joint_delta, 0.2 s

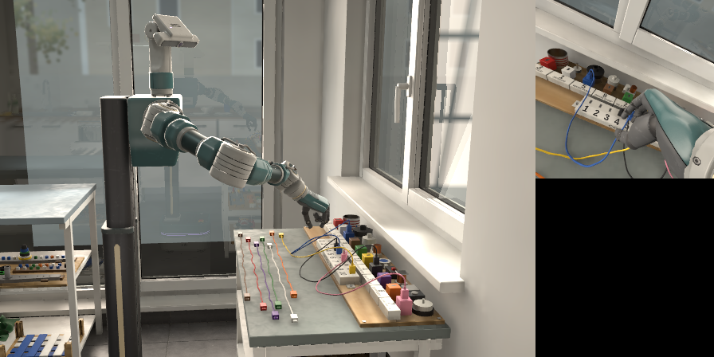R joints 69 56 -93 114 31 -49 87, 541 -111 930, 7 29 -96, 100 -5 6, 11, tips 15 28 124, 15 65 126, 7 44 74, -10 41 66, -21 40 59. Torso joints 766. Base. Camera 187 -1806 1434, 11 97 -20, 99 -11 1

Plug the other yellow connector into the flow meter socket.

R468465513523450494587501t500500500i500500500m500500500r500500500l500500500 T499 B500500500
